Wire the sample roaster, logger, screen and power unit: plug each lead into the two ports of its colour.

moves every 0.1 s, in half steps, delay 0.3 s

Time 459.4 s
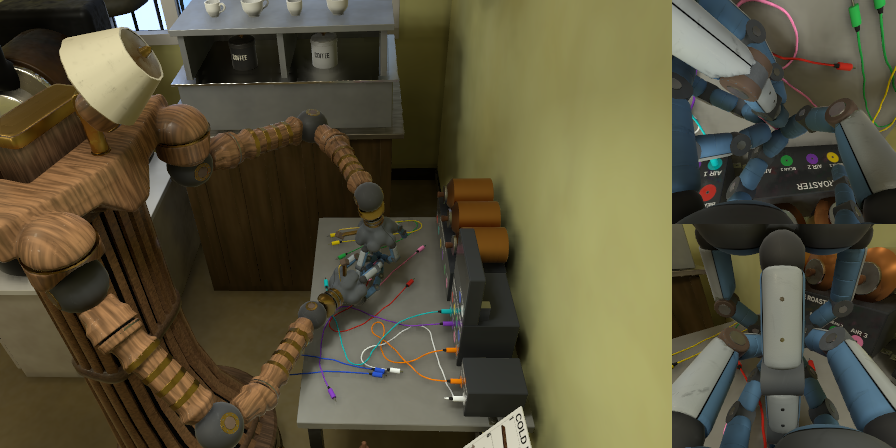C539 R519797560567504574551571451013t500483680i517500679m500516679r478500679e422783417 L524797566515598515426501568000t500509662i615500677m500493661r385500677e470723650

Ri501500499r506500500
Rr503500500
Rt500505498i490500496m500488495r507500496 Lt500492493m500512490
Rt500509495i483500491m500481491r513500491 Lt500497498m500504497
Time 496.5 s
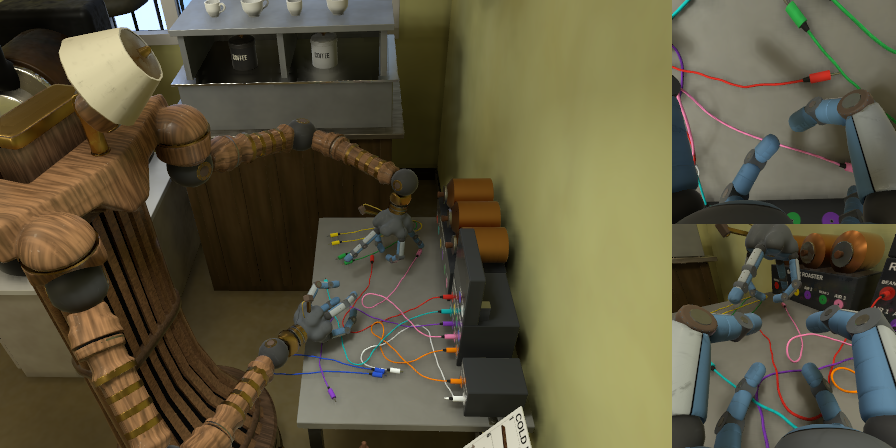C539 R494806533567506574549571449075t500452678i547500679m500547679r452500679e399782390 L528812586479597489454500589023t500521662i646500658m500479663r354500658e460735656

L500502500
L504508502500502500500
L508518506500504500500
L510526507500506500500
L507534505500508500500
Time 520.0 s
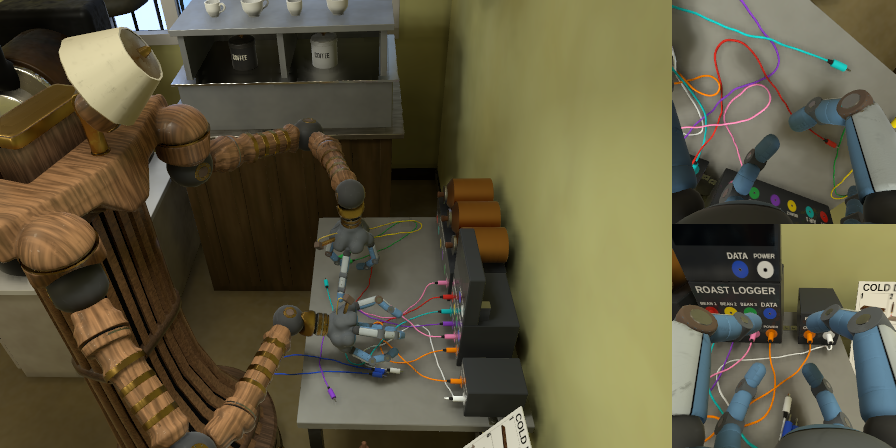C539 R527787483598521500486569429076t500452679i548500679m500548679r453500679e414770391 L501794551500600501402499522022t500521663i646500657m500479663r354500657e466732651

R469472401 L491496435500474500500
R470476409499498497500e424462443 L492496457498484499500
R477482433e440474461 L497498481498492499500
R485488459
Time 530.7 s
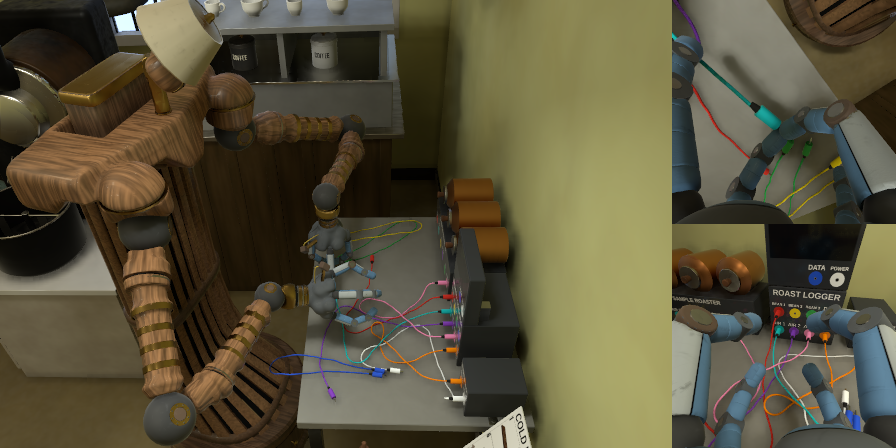C539 R513783518597516518502570429076t500452679i548500679m500548679r452500679e400763411 L486811579500600503400500500000t500507662i617500676m500492662r383500676e503743680

R466544583504464495500 L588454543514556493500t500482482i503500498m500528471e502420516
R468544584502464494500e501528518 L588460543512550492500t500481481m500529470r498500499e493430521
R468542584502464494500e501532522 L586468544509540493500m500529469e487446525
R469542582502464494500e500538526 L568486534504526495500e487470520
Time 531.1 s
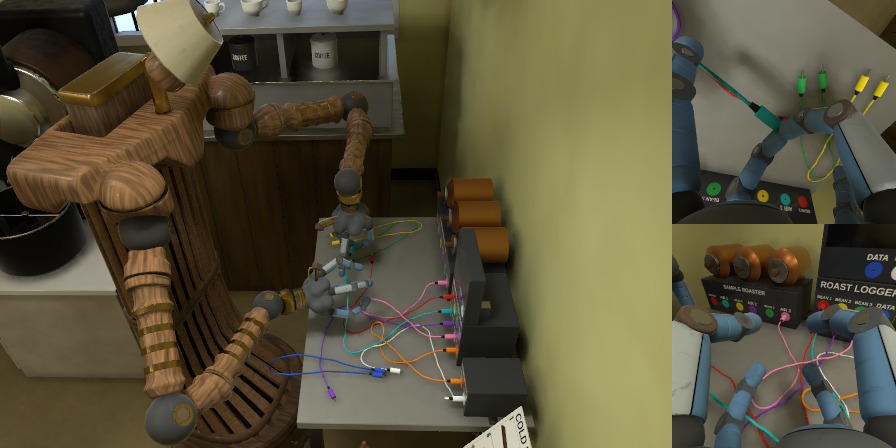C539 R506791535591512540521571433076t500452679i548500679m500548679r452500679e400766413 L506800589505599512409500541000t500507662i618500677m500492662r382500676e505723684

R469540578502466496500e495544531 L538510518502512496500t500480480m500530468
R475532563502472496500e492542529 L514518508i499500501m500531467r501500500
R482520542501480498500e490532524 Lt500481481i498500501m500530469r502500501
R490512522500488500500e492518514 L496500498t500483484i495500502m500526474r505500502
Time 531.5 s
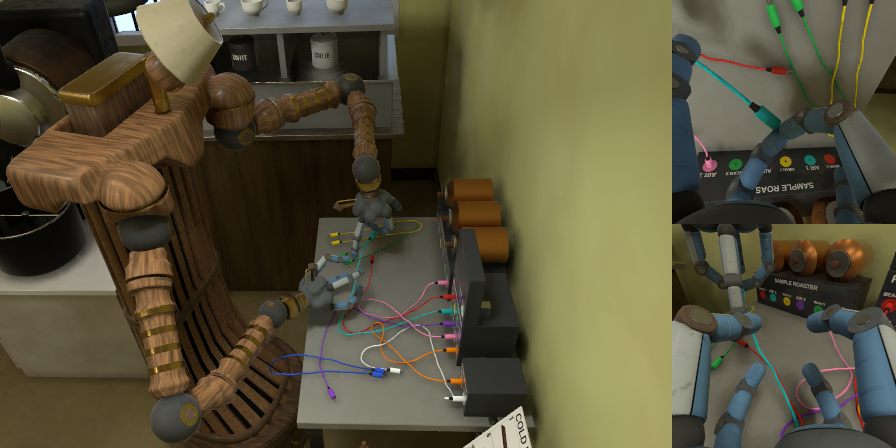C539 R499800554578507562540571442076t500452679i548500679m500548679r452500679e400774418 L524794598513598515425500567000t500507662i620500675m500492662r380500675e502711689

R494504508e498506506 Lt500486488i492500503m500522480r508500503
Re502500501 Lt500490491m500517485
Li498500501r502500501
Li501500500r498500500
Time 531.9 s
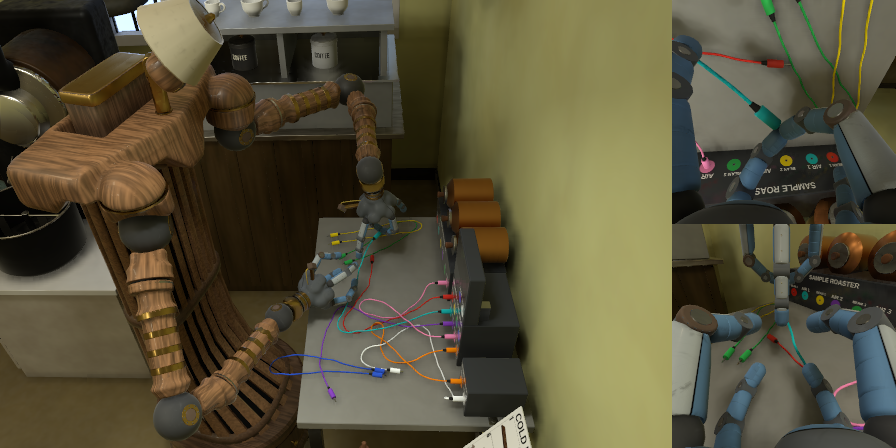C539 R495806565568505573550570449076t500452679i548500679m500548679r452500679e397781424 L526797599514598515426500568000t500507662i617500676m500492662r382500676e502712690

hold
Li502500499r498500499
R496496498
hold
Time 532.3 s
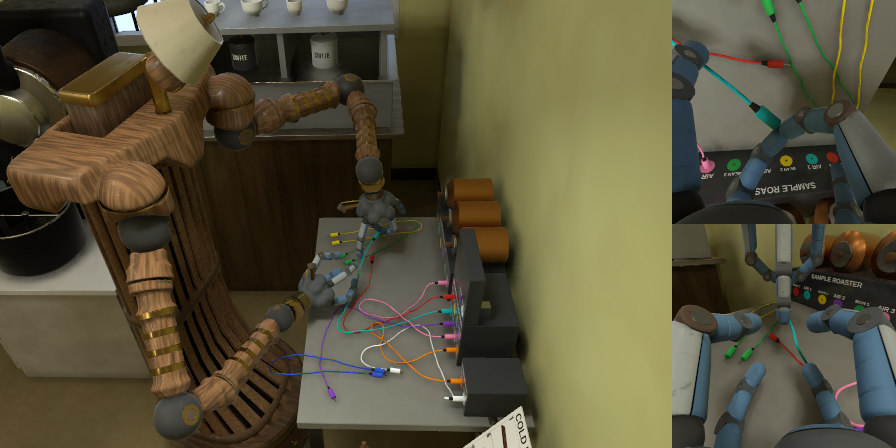C539 R495806565567505574550570449076t500452679i548500679m500548679r452500679e398781424 L526797599514598515426500567000t500507662i613500678m500492662r387500678e502712690

R498498499
hold
hold
R505498504501500498500t500503500i497500500m500497500r502500500
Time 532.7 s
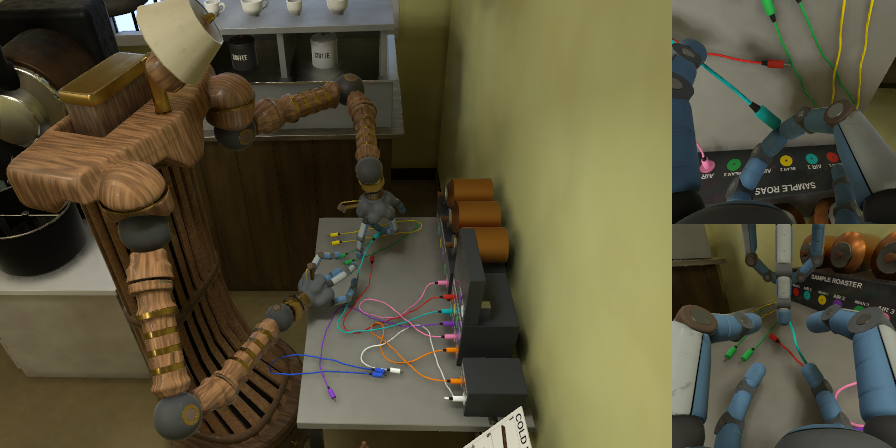C539 R495806565567506574550570449076t500452679i548500679m500548679r452500679e398781423 L526797599514598515426500567000t500507662i615500677m500492662r385500677e502712690

R512498512503498499500t500505500i495500500m500495500r504500500
R523498523503498497500r504500500
R531496533504496495500t500505500i495500500m500495500r504500500
R538494538507496494500t500505500i495500500m500495500r504500500
R540492539508496492500t500505500i495500500m500495500r504500500
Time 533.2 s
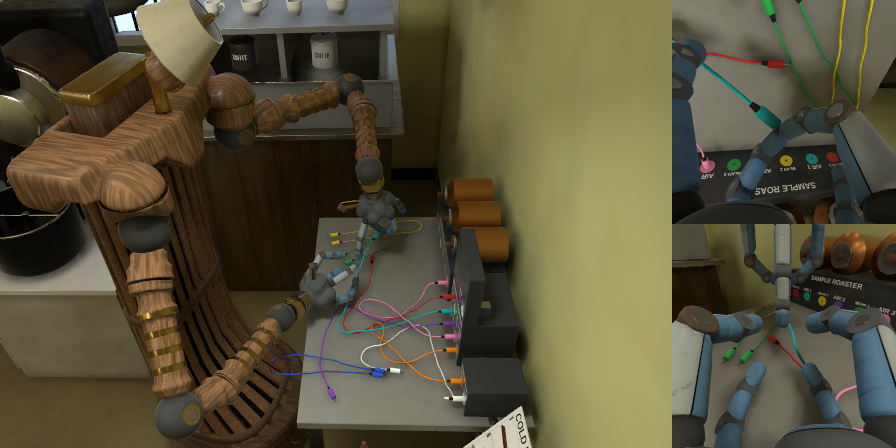C539 R497806566567505574550571450071t500455679i546500679m500546679r454500679e398783425 L526797599514598515426500567000t500507662i615500677m500492662r385500677e502712690

R538490538507496494500t500505500i495500500m500495500r504500500
R534490537506496496500t500505500i495500500m500495500r504500500
R534488538504498495500t500505500i495500500m500495500r504500500e499548574
R535484539503500497500t500505500i495500500m500495500r504500500e551510533
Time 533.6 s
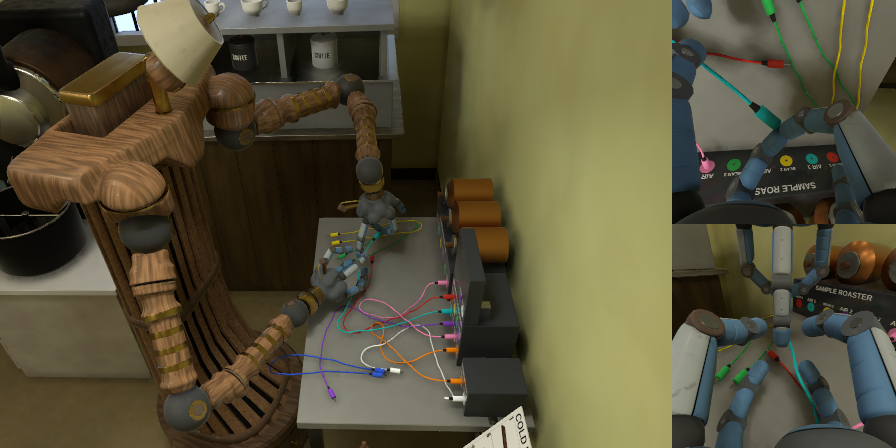C539 R505804574564498576555571455059t500461679i540500679m500540679r459500679e397795437 L526797599514598515426500567000t500507662i615500677m500492662r385500677e502712690

R535486539t500505500i495500500m500495500r505500500e585478500
R532486536t500505500i495500500m500495500r505500500e596464489
R524486530t500505500i495500500m500495500r505500500e585466491
R518486525t500505500i495500500m500495500r505500500e563474495
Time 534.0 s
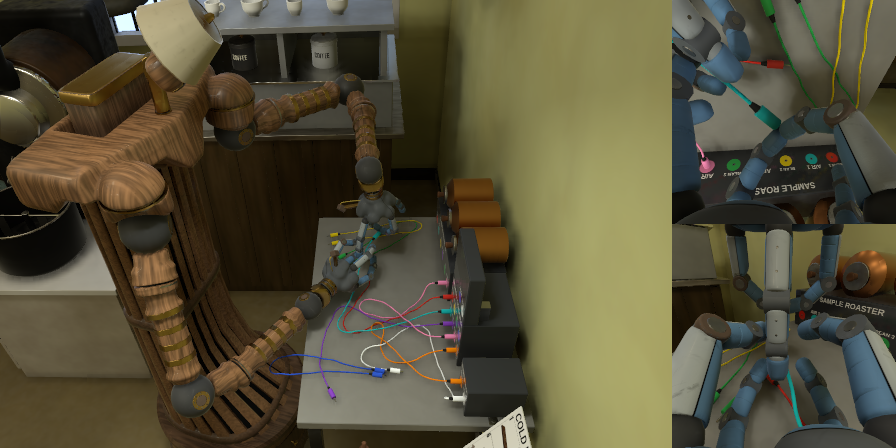C539 R513802583563494578558570459047t500467679i534500679m500534679r463500679e398804452 L526797599514598515426500567000t500507662i615500677m500492662r385500677e502712690

R510488517t500505500i495500500m500495500r505500500e548478499
R508488512t500505500i495500500m500495500r505500500e538480497
R505492509t500505500i495500500m500495500r505500500e526488500
R502496505t500505500i495500500m500495500r505500500e514494502
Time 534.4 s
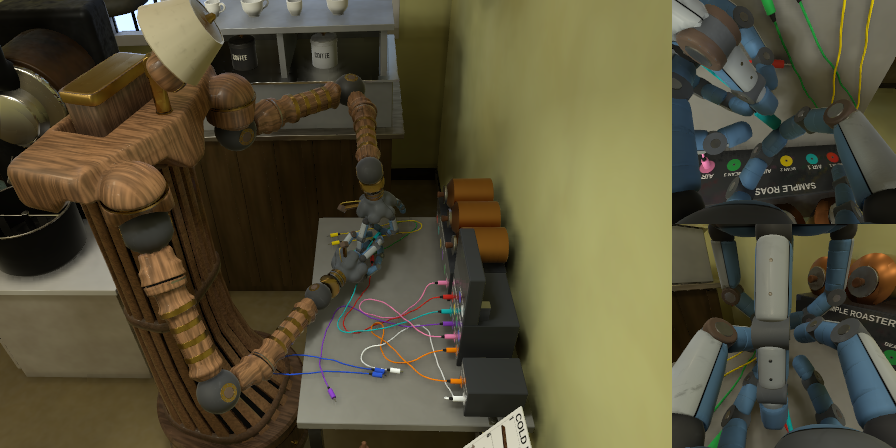C539 R519800590563494578558571459035t500474679i529500679m500529679r469500679e415798451 L526797599514598515426500567000t500507662i615500677m500492662r385500677e502712690

Rt500505500i494500500m500494500r505500500e506498502
Rt500505500i494500500m500494500r505500500
Rt500500499i494500500m500494500r505500500
Ri494500500m500494500r505500500
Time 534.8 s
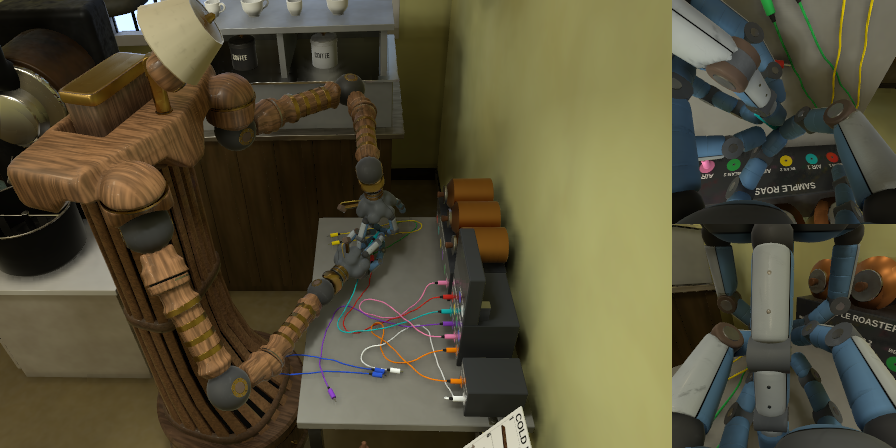C539 R521798593563494578558571459023t500480679i523500679m500523679r475500679e421795450 L526797599514598515426500567000t500507662i615500677m500492662r385500677e502712690

Rt500499499i494500499m500494499r506500499 Lt500489490m500518484
R498498499i499500499m500494499r506500500 Lm500517485
Rm500494499r505500500
Rm500495500r505500500
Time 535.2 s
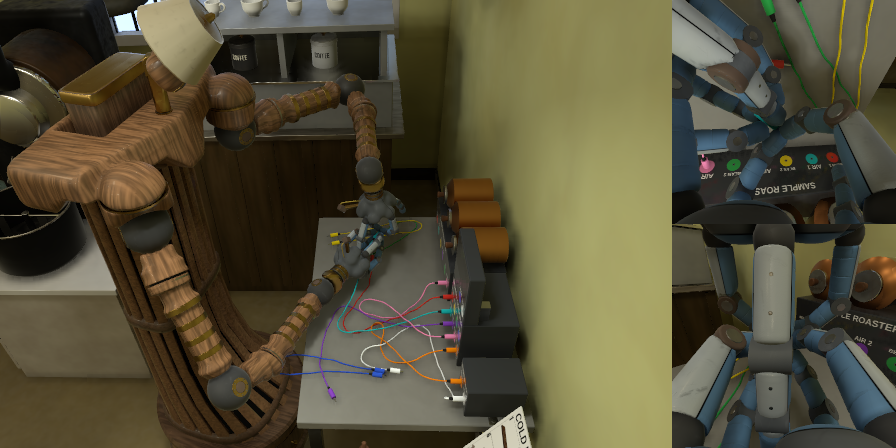C539 R521798593563494577558571459016t500481679i517500680m500516680r480500679e421794450 L526797599514598515426500567000t500507662i615500677m500492662r385500677e502712690

Rm500500499r506500499 Lt500491492m500515487
Rt500502499i496500498m500497498r504500498 Lt500496496m500507494
Rt500508496i487500493m500488492r511500493 Lt500501500m500499500
Rt500511494i482500490m500482490r516500490
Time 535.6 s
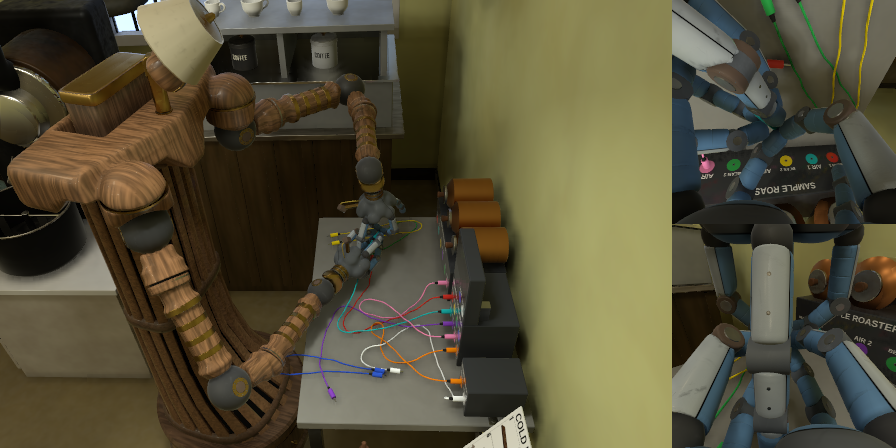C539 R521798592563494577558571459011t500480679i517500679m500511680r486500680e421794450 L526797599514598515426500567000t500507662i615500677m500492662r385500677e502712690

Lt500502500m500498500
Rm500485491 Lt500503500m500497500
Rm500485491r515500491 Lt500505500i506500498m500495500r494500497
Rt500511494m500484490 Lt500510501i516500492m500490501r484500491
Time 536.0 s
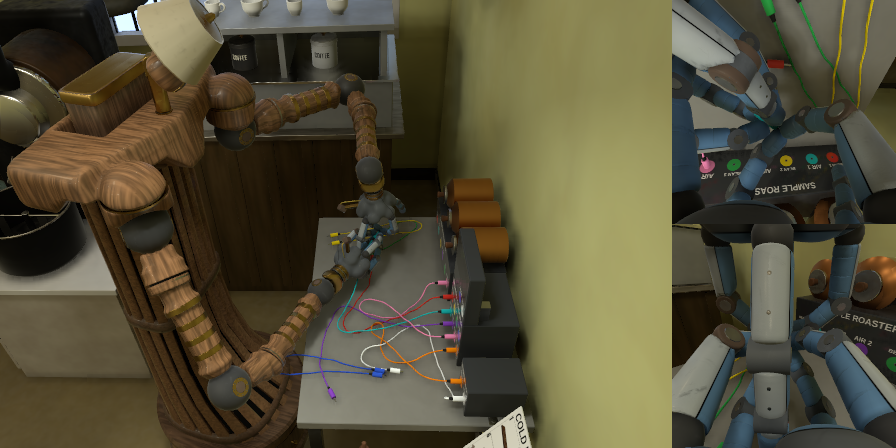C539 R521798593563494577558571459008t500481678i515500678m500510678r488500679e421794450 L526797599514598515426500567000t500508662i615500677m500491662r385500677e502712690

Ri483500490r516500490 Lt500510501i517500491m500490501r483500491
Li516500490r483500490
Rt500512494i482500490m500483490r517500490 Li516500489r487500491
Ri482499489m500483489 Li513500490r487500490
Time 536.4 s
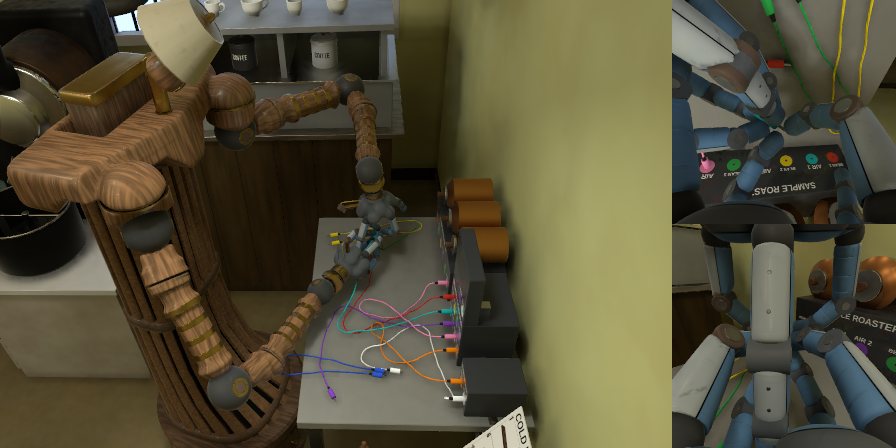C539 R521798593563494577558571459008t500482678i515500678m500509678r488500678e421794450 L526797599514598515426500567012t500516663i625500673m500484662r376500672e502712690

Rt500513493i481499489m500482489r518500489 Li513500489
Rt500514492i479499487m501480487r520500487 L495498496i513500489
Li517500484
L501496503i518500483r499500499
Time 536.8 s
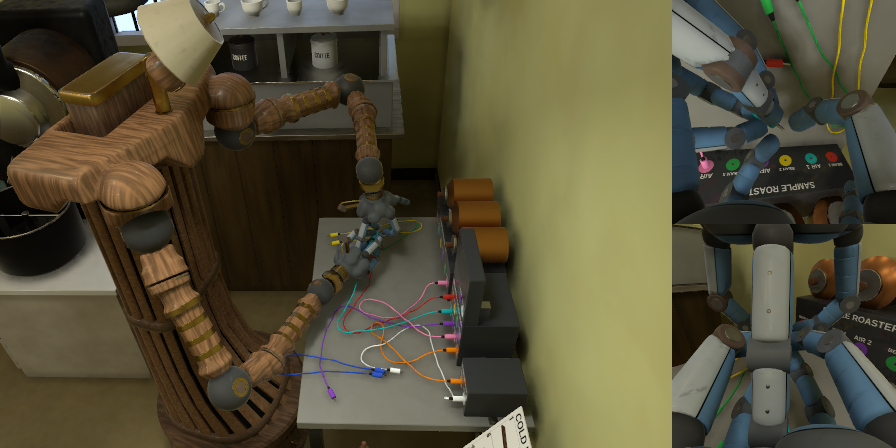C539 R521798592563494577557571459008t500482678i515500678m500509678r488500678e421794450 L526797599515598516426500567022t500521663i636500666m500479663r358500661e502712690

L510492513i515500486
L526482531i513500487
R498496504 L543468547
R504496511502504501500 L545448552i504500496
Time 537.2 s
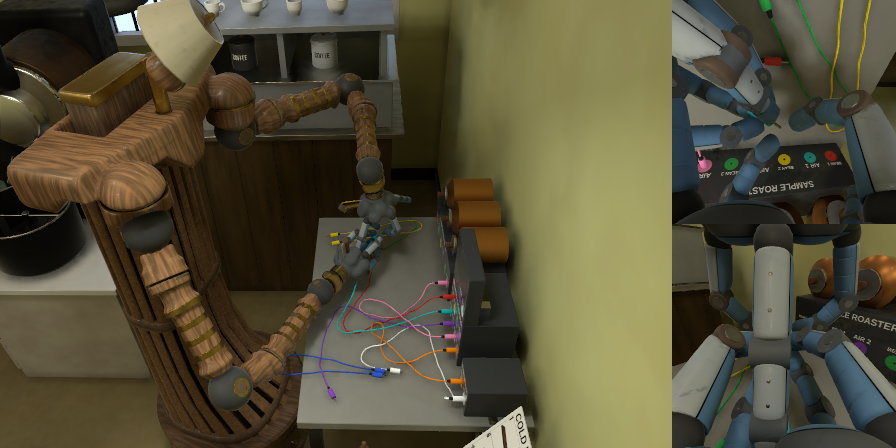C539 R521799592563495577557571458008t500482678i515500678m500509678r488500678e422793449 L527797600515598516426500567022t500521663i641500662m500479663r355500658e502712690

R513500521498512504500e517496505 L539428545i501500499e475454528
R524504536496522509500e590458524 L526420531500498500500i500499500e482450516
R535506550494532513500e616452548 L513420514500496500500i499500501e491456507
R543508558491538516500e600476582 L507424509499494502500e493462501
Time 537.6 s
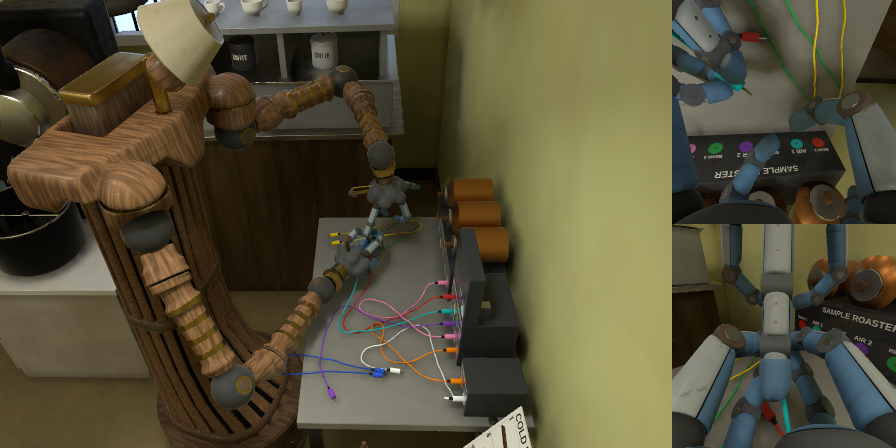C539 R522798594565495576556571458008t500482678i515500678m500509678r488500678e424793450 L536788610514598515426500567022t500521663i648500656m500479663r354500658e496708697

R538512558491538516500e567502601 L497434516499488502500e488468508
R534508558494534515500e550508607 L487444525497484503500i500500499e480476515
R533506556494534515500e540510613 L484448528497482503500
R534508552494534515500i478500487m500479486r521500487e534508617 L483458534497482503500i501500499
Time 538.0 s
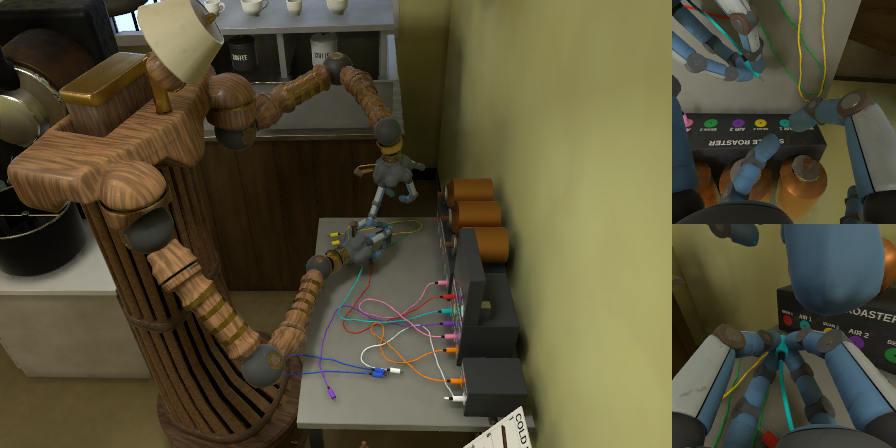C539 R531801604580505559537574443008t500482678i515500678m500509678r488500678e442787461 L540772614513598515424500565022t500521663i646500658m500479663r354500658e492697700

R537512546494532515500 L482472542495480502500i503500497
R537512544492532514500 L479480548494478504500i503500497
R538512543492532514500 L476480551494478504500i504500496
R545522537494534515500e546454620 L473476558494474504500
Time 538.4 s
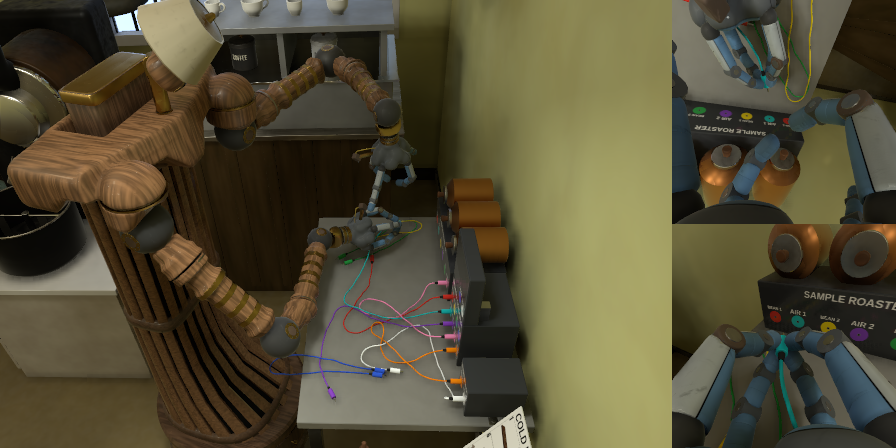C539 R540804616591517538514573434007t500482678i515500678m500509678r488500678e451789484 L536762621509599513416500554022t500521663i643500661m500479663r354500658e486692705

R553532529494538515500e557428625 L470474565494470504500i505500496
R550526521494534513500e546432616 L468474573492468503500
R536520511495526511500 L464472583489466504500
R523510503497516507500 L461468586489468504500i501500499e405500544
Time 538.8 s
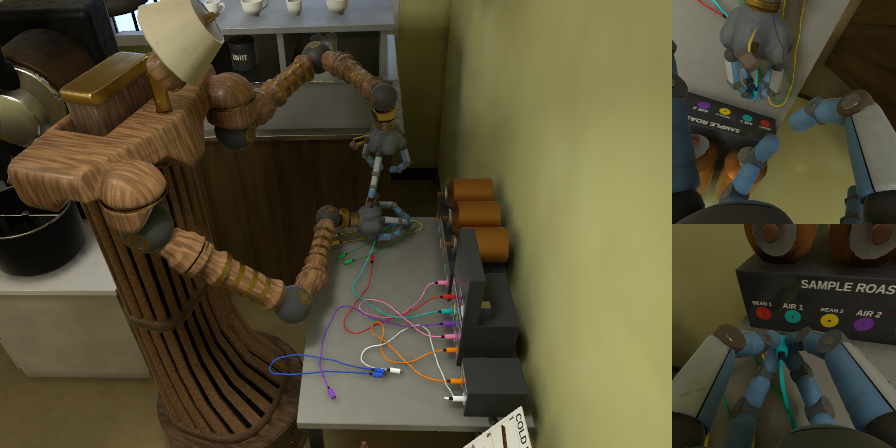C539 R550810624595529514489570429007t500482678i514500679m500509678r488500678e458784509 L531757634504599509407500536022t500521663i642500661m500479663r354500658e474692713

R507502499500508504500 L461468581493472501500
L468474565496478500500
L479484543497488501500
L490490524499494502500
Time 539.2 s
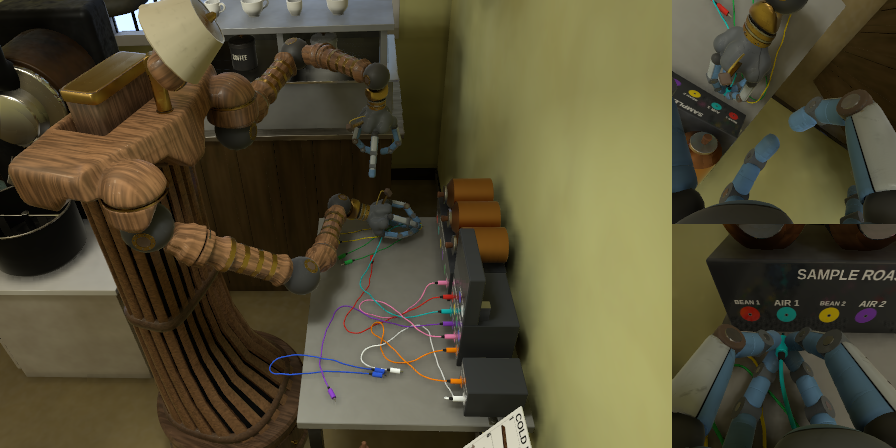C539 R557815626594535497473566430007t500482678i514500679m500509678r488500678e464775527 L524751652501600502401500513022t500521663i646500658m500479663r354500658e455692724

hold
hold
hold
hold
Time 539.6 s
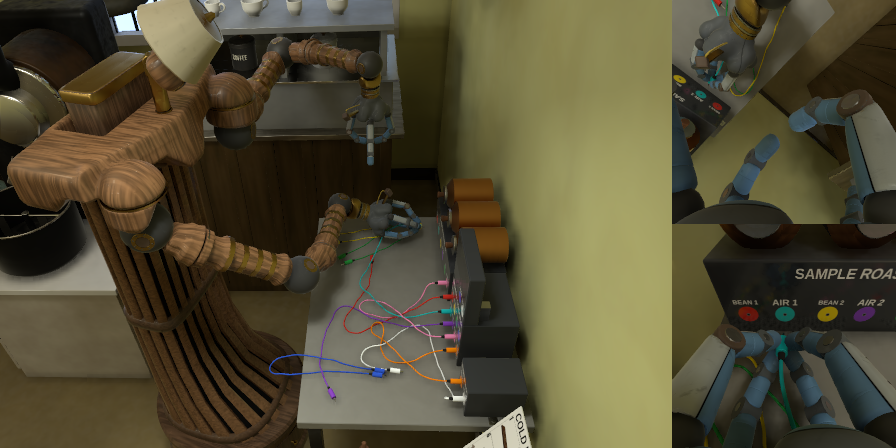C539 R557815625593536497472566431007t500482678i514500679m500509678r488500678e464775528 L520748660500600500400500504022t500521663i646500658m500479663r354500658e442693728

hold
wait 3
R506498496499500497500t500512493i481500488m500481488r518500488
R515498496499498493500t500511494i483500490m500483490r516500490
R527500494499496487500t500510495i484500491m500485491r515500491
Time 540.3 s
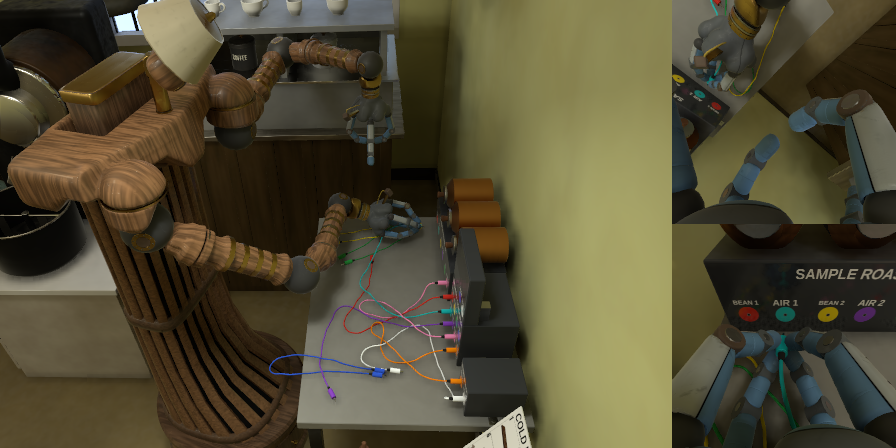C539 R557815625593536497472566430007t500482678i514500679m500509678r488500678e464775528 L520748660500600500400500504022t500521663i646500658m500479663r354500658e442692728

R534502491499494482500t500509496i485500492m500486492r514500492
R532504492500496485500i486499492r513500492
R525506493500498491500m500487492
R515508496500498496500i486500492
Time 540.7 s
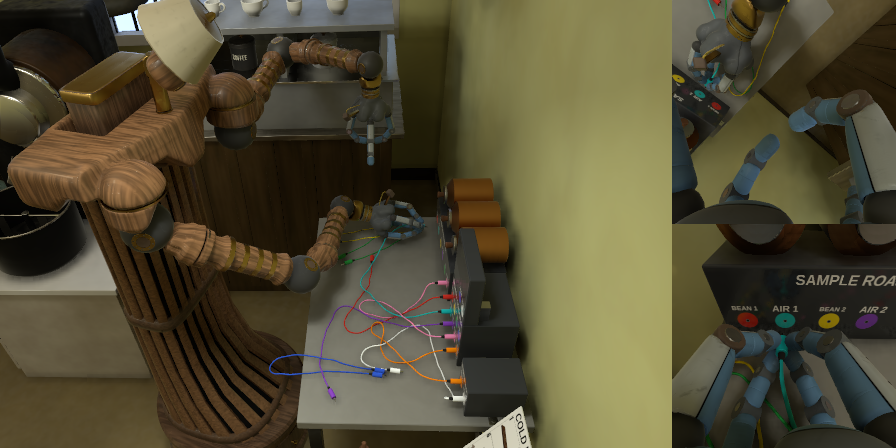C539 R561815625595531498477567430008t500482678i515501679m500509678r488500678e464774528 L520748660500600500400500504022t500521663i646500658m500479663r354500658e443692728

R510508498t500508496i487500493m500487493r513500493
R507508499
R507506499r512500493
R504504500
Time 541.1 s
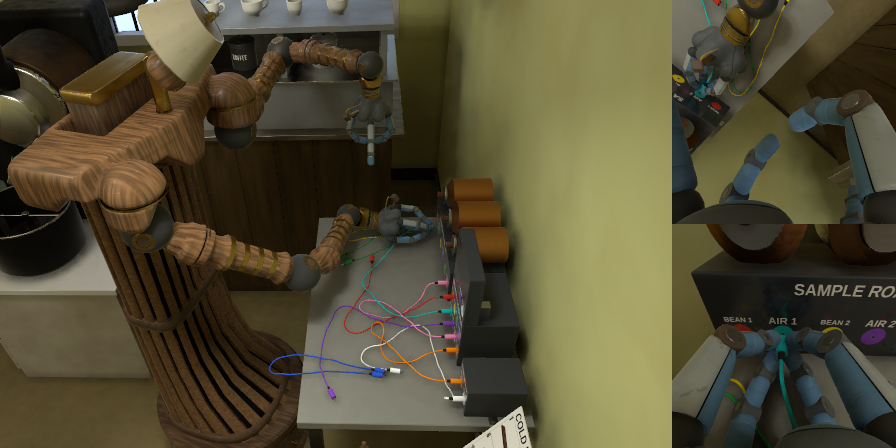C539 R568816624597523500483568429008t500482679i515500679m500510678r488500678e464774529 L520748660500600500400500504022t500521663i646500658m500479663r354500658e442692728

R503502499
R503502497
R503502497
R505502498
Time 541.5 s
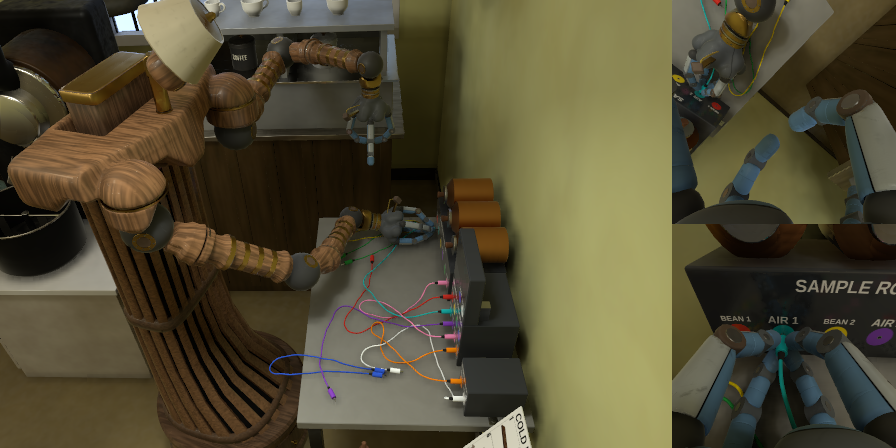C539 R569818624597523500484569429008t500481679i515500679m500510679r488500679e464774530 L520748660500600500400500504022t500521663i646500658m500479663r354500658e442692728

R505502498
R505502498
hold
hold
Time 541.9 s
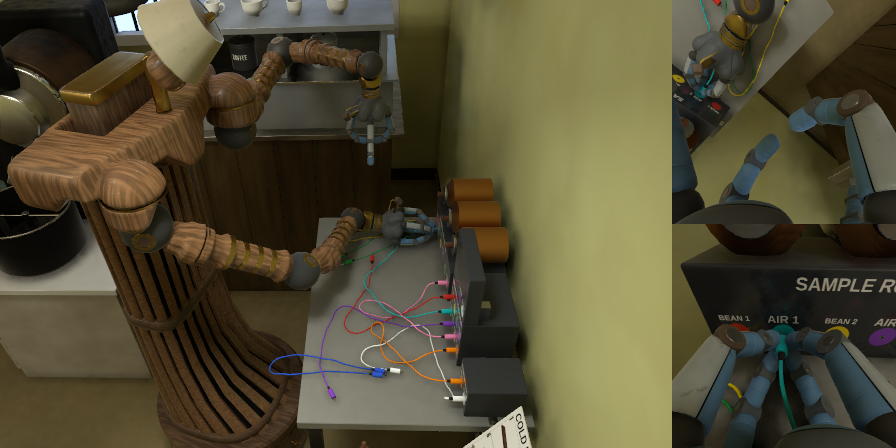C539 R571819624597523500484569429008t500481679i515500679m500510679r488500679e464773531 L520748660500600500400500504022t500521663i646500658m500479663r354500658e442692728

hold
R502502496t500512494i482500490m500482489r518500490
R504502495t500524485i465500475m500466474r534500475
R506502496t500536473i451500455m500451453r549500454
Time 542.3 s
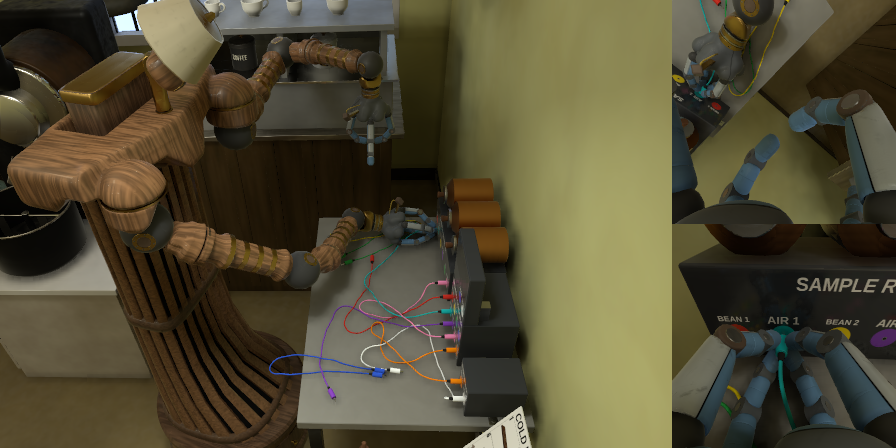C539 R571819624597523500484569429008t500481679i515500679m500510679r488500679e464773531 L520748660500600500400500504022t500521663i646500658m500479663r354500658e443692728

R508502497t500538469i448499449m500449447r551500448
R511502496i451496451r550500449
R516502494i452495452
R520502493
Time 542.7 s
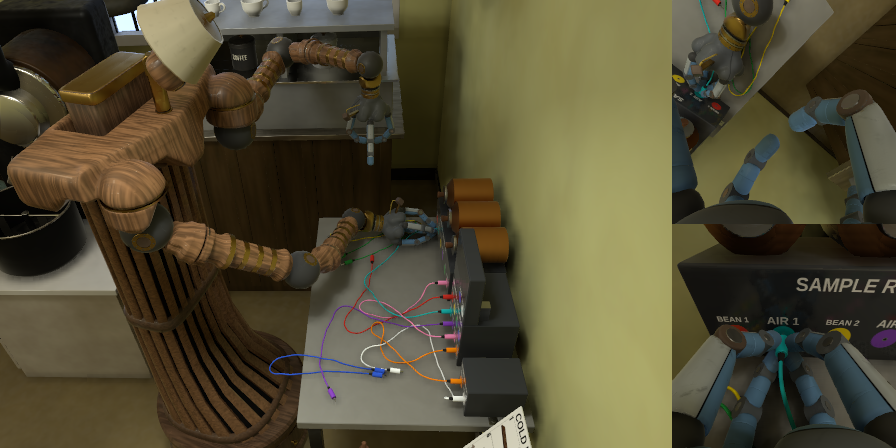C539 R572819624597523500484569429006t500482678i512504677m500508678r489500678e464773532 L520748660500600500400500504022t500521663i646500658m500479663r354500658e443692728

R522502494
R520502493
R520502493
R520502493
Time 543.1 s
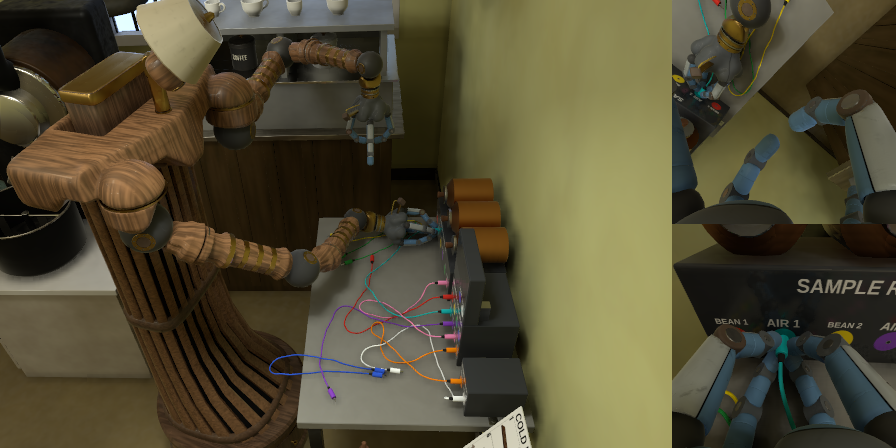C539 R573820624597522500484569429006t500483677i511505677m499509678r489500678e464773533 L520748660500600500400500504022t500521663i646500658m500479663r354500658e443692728

hold
R509500493
R501498494
R496498494
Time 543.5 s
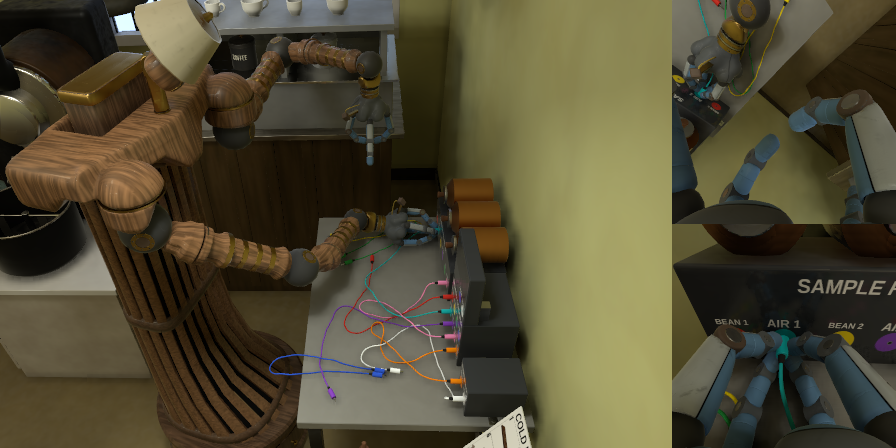C539 R573820624597522501485569429005t500483677i511506677m499509678r489500678e464772533 L520748660500600500400500504022t500521663i646500658m500479663r354500658e443693728

R495500496
R495500496
hold
hold
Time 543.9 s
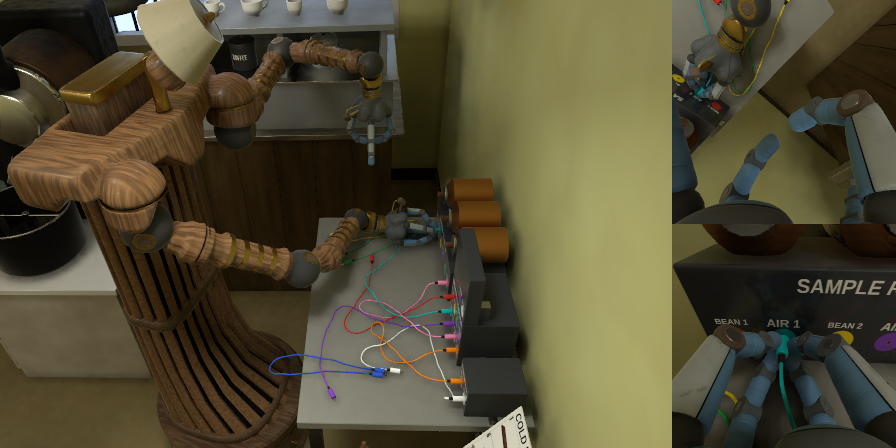C539 R573820624597523500484569429006t500483677i511505677m499509678r489500678e464773532 L521749660500600500400500504022t500521663i646500658m500479663r354500658e443693728

hold
R497500497t500536472i453496454m501450449r550501451
R500500496t500523483i468496471m501466468r534501469
Rt500494497i505496494m501505493r496501493
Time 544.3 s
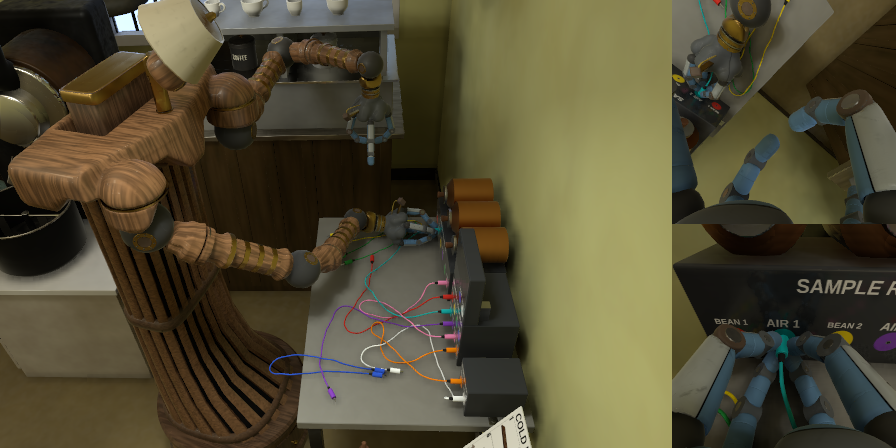C539 R573820624597523500484569429006t500483677i511505677m499508678r489499678e464773532 L520748660500600500400500504022t500521663i646500658m500479663r354500658e443692728

Rt500476501i533496502m501536501r467501501
Rt500470502i536496504m502539503r461501502
Rt500472503i530497505r458501504
R494508498t500477503i520498503m498524502r467503501
R492512499t500483503i516498503m496518501r473505500
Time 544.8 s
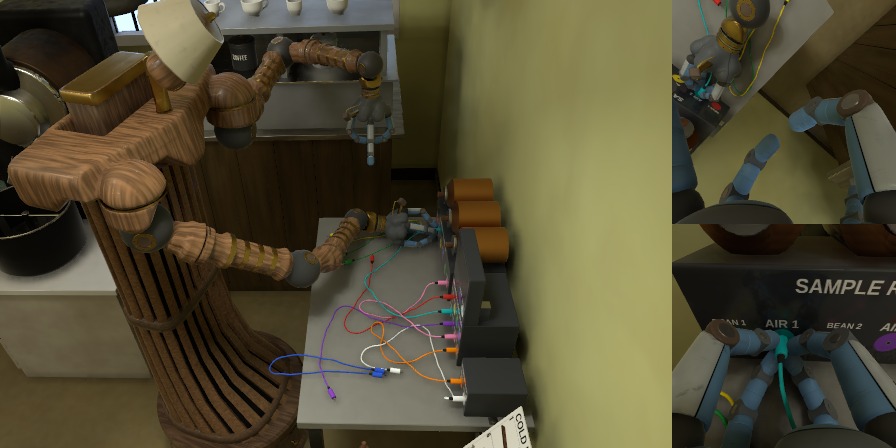C539 R574820623597523500484569429019t500476675i518503673m499515674r484499674e464773532 L520748660500600500400500504022t500521663i646500658m500479663r354500658e443692728

R483514499i515498504m496515501r478506501
R471514501t500500501i499499501m497495499r500506500
R454510502t500512498i486499497m497482496r517506498
R437498503t500520495i474500492m497473492r526506494
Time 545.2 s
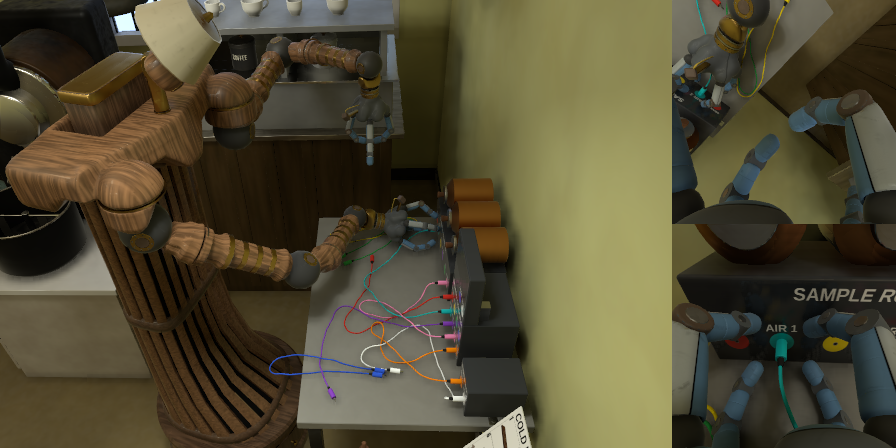C539 R572817623597524501483569430077t500450677i543501677m503546678r451495677e464772531 L520748660500600500400500504022t500521663i646500658m500479663r354500658e443693728

R428472501t500515495i479500492r520505494
R423448497498496495500t500496503i513500504m499515504r489502504
R419446476500492496500t500490504
R422452449500490496500i519500506m500520506r484500506 L495500496
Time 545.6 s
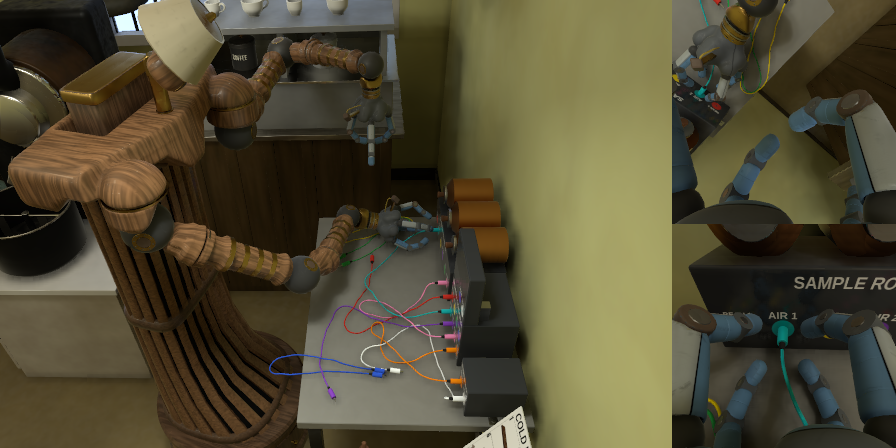C539 R565818624597525500482569430057t500457677i535500675m501533675r462499675e463775527 L520749660500600500400500504022t500521663i646500658m500479663r354500658e443693728

R429464428500488496500r494500501e491518394 L497508488
R431478418499486497500 L499518478
R434482415499486497500m500501500 L500538461
R436482416501486498500 L499554447
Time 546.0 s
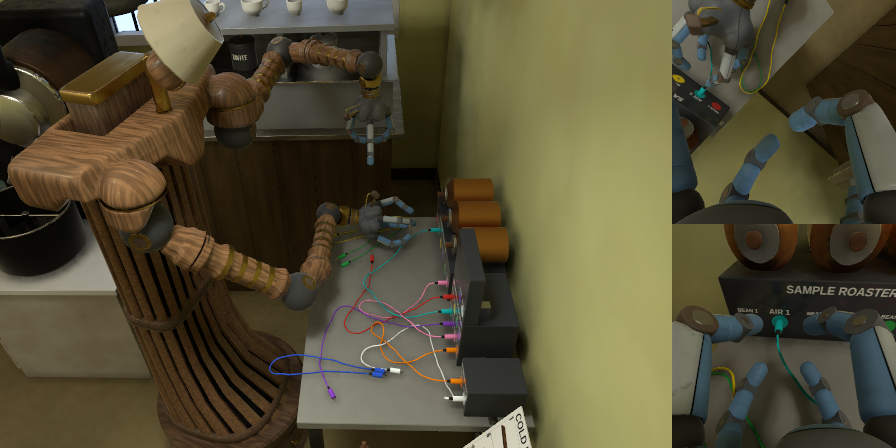C539 R548807619597523506488569429073t500453679i545500679m500545679r454500679e462780512 L520748660500600500400500504022t500521663i646500658m500479663r354500658e442693728

R436482416501484498500 L500564439e546530489
R433482412500484496500 L499570432e553528484
R431482412502484496500 L498572429
R433484412501484498500 L499572428
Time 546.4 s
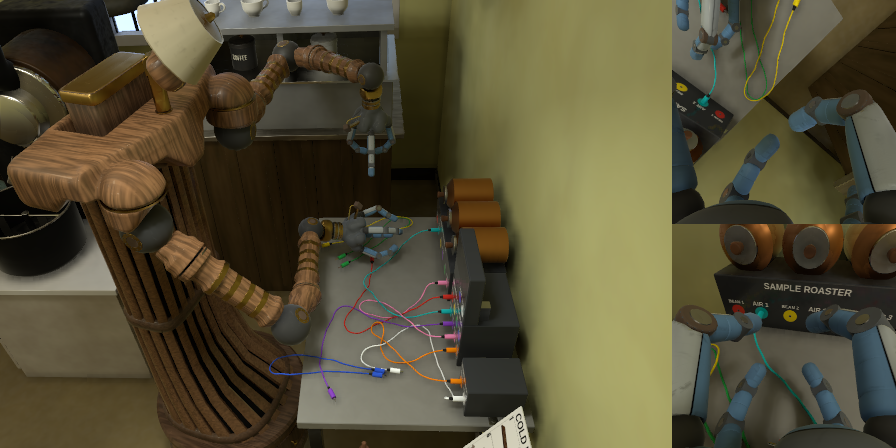C539 R534803602596522517497569428075t500452679i547500679m500548679r452500679e457783486 L520757653500600500400500504022t500521663i646500658m500479663r354500658e448697727

R433482412501484498500 L500570428
R433482412501484498500 L500572430
R433482412501484498500 L499572432e557546468
R432482414498486499500 L500572430e560544463
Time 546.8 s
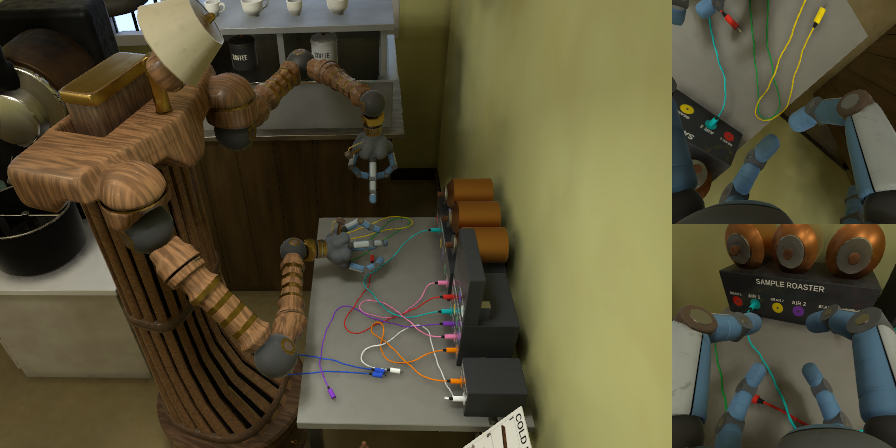C539 R520799583594520529507570429076t500452679i548500679m500548679r452500679e450778459 L521773637500600501400500504022t500521663i646500658m500479663r354500658e461704722

R434482417498488499500 L501574433499502497500e557546459
R438484421501490498500 L499578436
R454486441501492498500 L500576450
R468492462 L499576462
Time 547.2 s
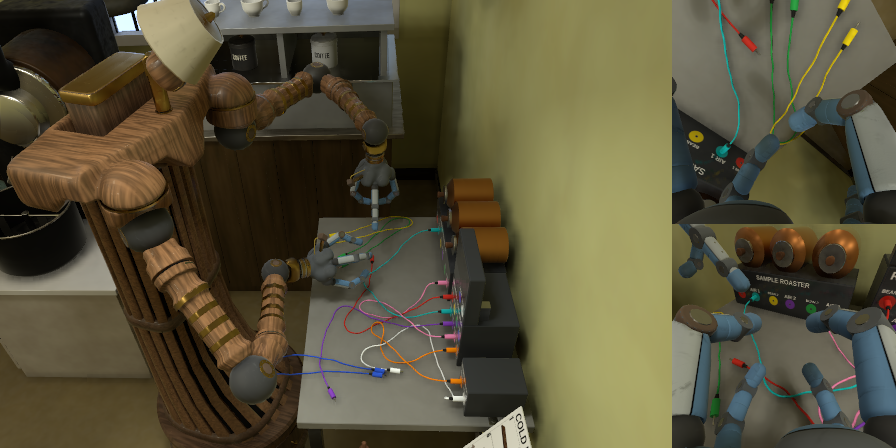C539 R506795565590519540517570430076t500452679i548500679m500548679r452500679e440766434 L522789622499600501400499504022t500521663i646500658m500479663r354500658e475713715

R484494482500498500500 L498560480
L497538492
L498516499e502508496
L496504498e503498497
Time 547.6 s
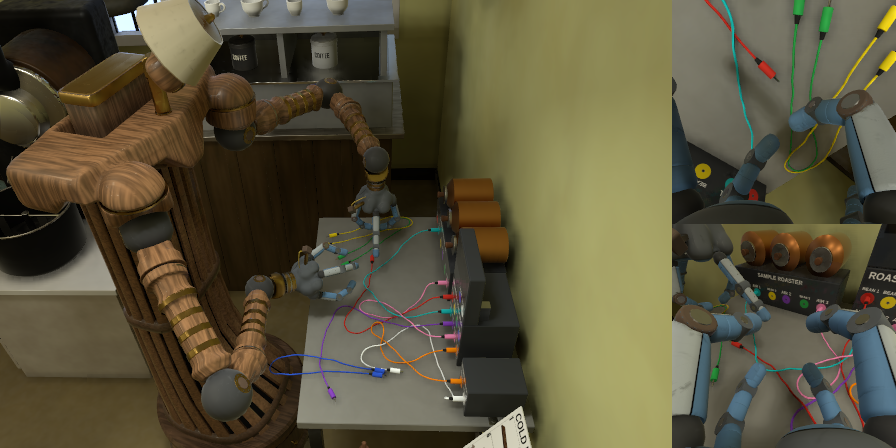C539 R496793552588518545521570431076t500452679i548500679m500548679r452500679e430756420 L522807611500600500400500505022t500521663i646500658m500479663r354500658e483725707

hold
hold
L494504493
L491512485
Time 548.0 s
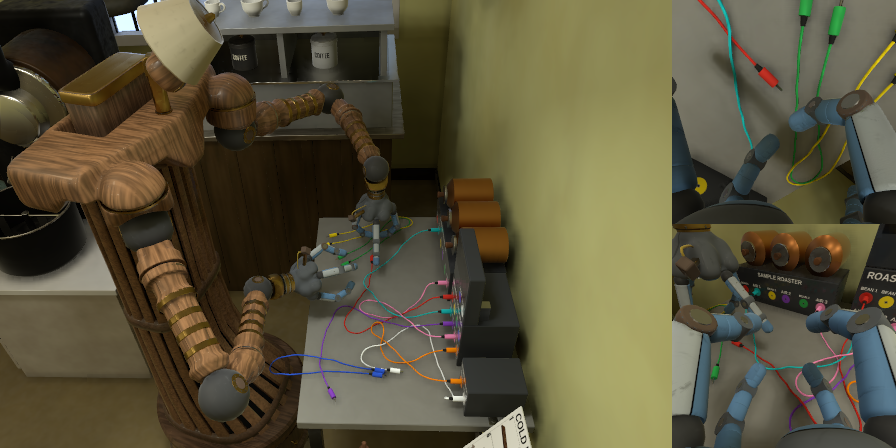C539 R496793552587518545521570431076t500452679i548500679m500548679r452500679e430755419 L522812610500600500400500505022t500521663i646500658m500479663r354500658e484728706

L484528476500502500500
L480540470500504500500
L482544475
L487542484500502500500
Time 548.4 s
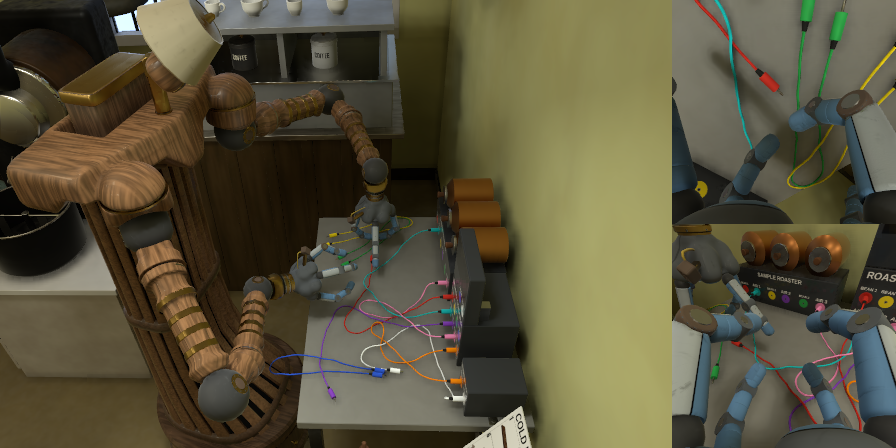C539 R496793552587518545521570431076t500452679i548500679m500548679r452500679e430755419 L521814609500600500400500505022t500521663i646500658m500479663r354500658e484729705

L494534493
L497526497e503512493
L496518498
R496500498 L496514498
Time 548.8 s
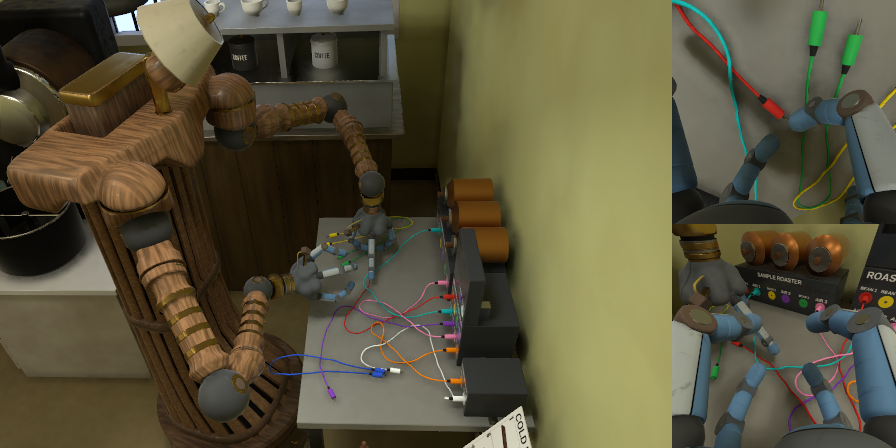C539 R496793551587518545521570431076t500452679i548500679m500548679r452500679e430755419 L518823604500600500400500507022t500521663i646500658m500479663r354500658e486736701

L498508499
L498504499
hold
hold
